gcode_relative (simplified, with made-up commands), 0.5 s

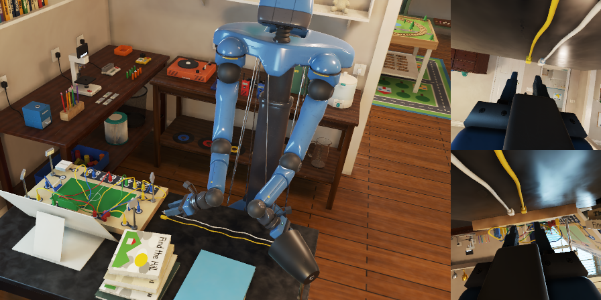R 615 -291 58, 4 -85 -53, 100 5 0, 35. L 620 265 59, 4 85 -53, -100 5 0, 35. Base. Camera 1930 234 1306, -81 -19 -55, -28 96 8

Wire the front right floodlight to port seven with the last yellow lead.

T1 G91 G1 X0.6 Y-4.2 Z-6.4 A0.0 B0.0 C-0.5 S25.0
T2 G91 G1 X-0.6 Y3.9 Z-5.4 A0.0 B0.0 C0.5 S25.0
